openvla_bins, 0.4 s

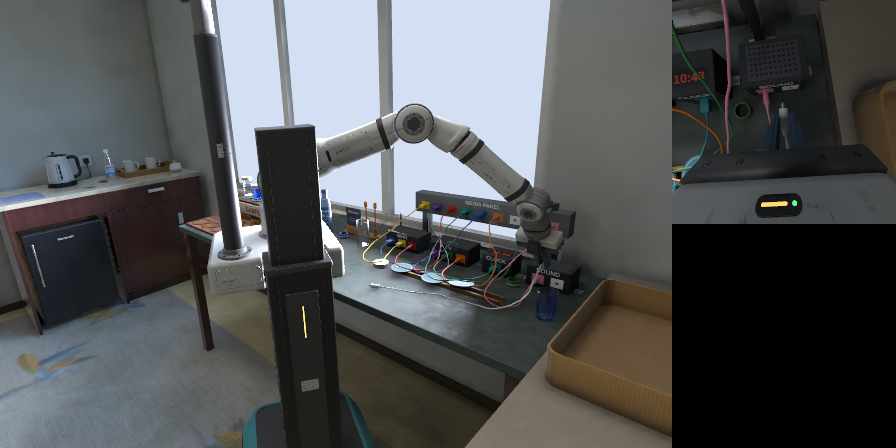R 600 111 1187, 41 72 56, 66 19 -73, 11. Base. Camera 615, -6 -95 -30

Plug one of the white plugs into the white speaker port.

142 176 139 128 122 126 0 128 128 128
